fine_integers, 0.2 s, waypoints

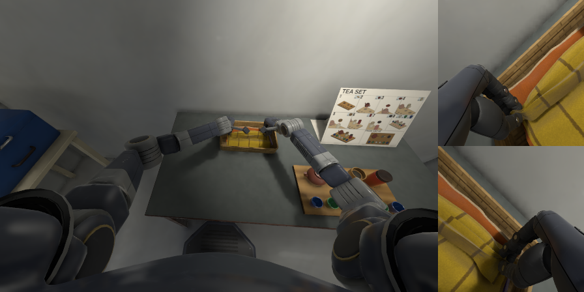R 646 -234 53, 13 2 -99, 98 18 13, 1, tips 16 29 124, 24 45 124, 7 45 125, -10 43 56, -22 42 51. L 639 -30 53, 12 -2 -99, -97 20 -13, 0, tips 15 -33 124, 22 -47 125, 5 -45 124, -10 -43 56, -22 -42 51. Base. Head 3 56. Camera 103 3 696, 56 3 -83, 5 -100 0
64584,-23356,5298,19553,23457,1497,78,1633,2940,12383,2400,4529,12404,719,4507,12455,-1008,4266,5560,-2207,4202,5057,63886,-3023,5302,-19346,23667,-1506,0,1537,-3316,12365,2207,-4706,12461,465,-4489,12419,-1014,-4316,5581,-2189,-4193,5089,0,0,0,501,9763

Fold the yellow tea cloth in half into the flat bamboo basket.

64605,-23395,4509,19781,23723,1050,0,1670,4973,11760,2025,3719,12030,520,3670,12006,-1058,4200,5621,-2170,4202,5052,63926,-3147,4424,-19506,23863,-1075,0,1737,-5312,11661,1994,-3761,12077,507,-3675,11914,-1027,-4345,5566,-2150,-4192,5084,-2,-1,0,494,9763
